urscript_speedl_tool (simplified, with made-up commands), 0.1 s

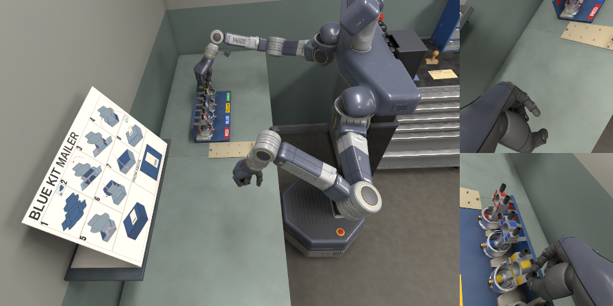R -207 916 1233, -3 100 -3, -72 -5 -69, 1, tips 13 35 125, 16 59 125, 6 44 74, -10 41 66, -22 40 59. L 3 833 557, 24 96 -11, 87 -26 -43, 12, tips 15 -27 124, 15 -65 125, 7 -43 74, -10 -40 66, -22 -39 60. Base. Camera 1074, -7 77 64, 100 9 0

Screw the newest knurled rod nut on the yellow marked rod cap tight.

right: speedl(in_tool([0.000, 0.000, 0.000, 0.00, 0.00, 0.00]), a=5)
right: rq_move(245)
right: set_thumb([0.000, -0.030, 0.000])
right: set_index([-0.007, 0.024, -0.001])
right: set_middle([0.000, 0.000, 0.000])
right: set_ring([0.000, 0.000, 0.000])
right: set_little([0.000, 0.000, 0.000])
left: speedl(in_tool([0.000, 0.000, 0.000, 0.00, 0.00, 0.00]), a=5)
left: rq_move(224)
left: set_thumb([0.000, 0.000, 0.000])
left: set_index([0.000, 0.000, 0.000])
left: set_middle([0.000, 0.000, 0.000])
left: set_ring([0.000, 0.000, 0.000])
left: set_little([0.000, 0.000, 0.000])
set_base([0.000, 0.000, 0.00])
